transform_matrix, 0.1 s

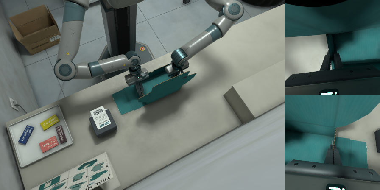R 565 -137 871, 51 1 -86, 2 -100 0, 2. L 543 98 879, 0 9 -100, 2 -100 -9, 14. Base. Camera 971 -383 2084, -31 19 -93, 42 90 5
right matrix: 0.861 0.022 0.508 0.565 0.019 -1.000 0.011 -0.137 0.508 0.000 -0.862 0.871; gripper: 0.002
left matrix: 1.000 0.021 0.004 0.543 0.020 -0.996 0.090 0.098 0.006 -0.089 -0.996 0.879; gripper: 0.014
base: 0.000 0.000 0.000

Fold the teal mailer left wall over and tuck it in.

right matrix: 0.865 0.024 0.501 0.565 0.021 -1.000 0.011 -0.138 0.502 0.002 -0.865 0.862; gripper: 0.001
left matrix: 1.000 0.019 0.001 0.543 0.018 -0.994 0.111 0.097 0.003 -0.111 -0.994 0.879; gripper: 0.010
